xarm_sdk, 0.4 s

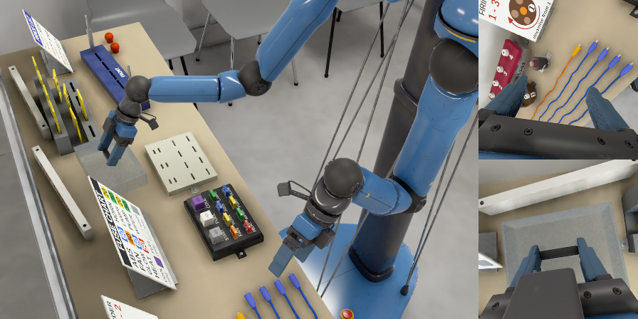R 684 -351 101, 54 4 -84, 8 -100 0, 59. L 460 270 255, 50 7 -87, -81 -33 -49, 94. Base. Camera 846 779 1216, -32 -61 -72, -89 45 1
right.set_servo_cartesian([684.4, -350.7, 101.3, -179.9, -32.9, 4.5])
right.set_gripper_position(535)
left.set_servo_cartesian([459.9, 270.4, 255.1, -150.6, -6.2, -71.4])
left.set_gripper_position(850)
base.move(0.0, 0.0, 0.0)

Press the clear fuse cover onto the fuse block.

right.set_servo_cartesian([602.9, -348.7, 138.1, -180.0, -32.9, 4.0])
right.set_gripper_position(459)
left.set_servo_cartesian([458.9, 270.7, 255.5, -150.5, -6.2, -71.4])
base.move(0.0, 0.1, 0.0)
